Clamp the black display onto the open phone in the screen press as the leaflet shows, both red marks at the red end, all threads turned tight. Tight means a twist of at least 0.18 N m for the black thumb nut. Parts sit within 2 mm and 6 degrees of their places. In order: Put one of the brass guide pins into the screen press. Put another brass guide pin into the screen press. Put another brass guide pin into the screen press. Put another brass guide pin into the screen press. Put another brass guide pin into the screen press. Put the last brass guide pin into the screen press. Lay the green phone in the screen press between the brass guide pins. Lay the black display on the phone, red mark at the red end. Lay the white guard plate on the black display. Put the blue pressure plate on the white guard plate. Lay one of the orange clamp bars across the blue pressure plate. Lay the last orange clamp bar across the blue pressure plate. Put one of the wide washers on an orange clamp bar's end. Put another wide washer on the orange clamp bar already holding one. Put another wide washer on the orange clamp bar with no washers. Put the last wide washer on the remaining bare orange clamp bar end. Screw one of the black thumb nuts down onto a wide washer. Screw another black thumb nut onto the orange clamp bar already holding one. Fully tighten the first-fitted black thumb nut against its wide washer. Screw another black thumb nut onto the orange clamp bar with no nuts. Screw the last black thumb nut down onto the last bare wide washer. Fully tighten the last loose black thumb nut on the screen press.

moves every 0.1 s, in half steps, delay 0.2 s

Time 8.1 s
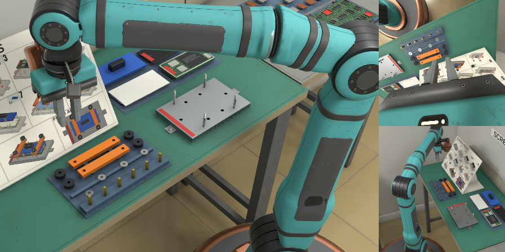C543 R454696454500600500418500443020

R604568551
R604570551
R600574549
R597578546
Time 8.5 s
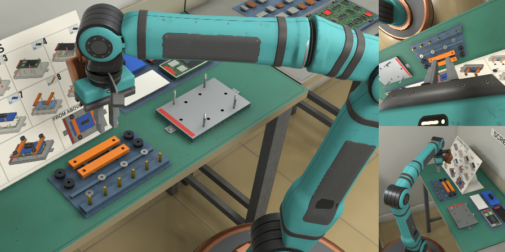C543 R472708463500600500418500443020

R592582543
R583588539
R567590533
R545580522
